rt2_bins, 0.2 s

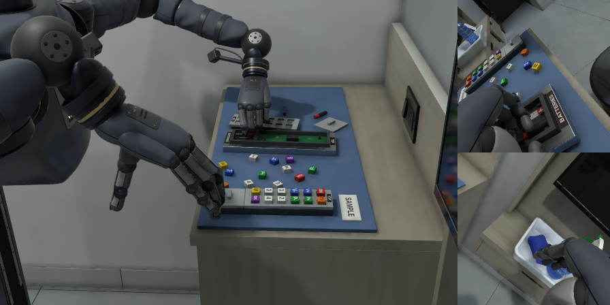R 317 -349 259, 0 0 -100, 100 0 0, 96, tips 15 -12 123, 21 106 124, 4 106 125, -13 107 122, -28 104 102. L 432 308 23, -1 -10 -99, 11 99 -10, 4, tips 17 -32 106, 19 -60 104, 6 -43 74, -10 -40 66, -21 -39 59. Base. Camera 403 -959 643, -1 89 -47, 100 0 -3

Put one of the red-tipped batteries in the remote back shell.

0 128 128 128 128 128 128 0 128 128 128 128 128 128 128 128 128 128 128 128 128 128 128 128 128 137 128 128 126 237 128 128 128 128 127 130 128 128 128 128 128 128 128 128 128 128 128 128
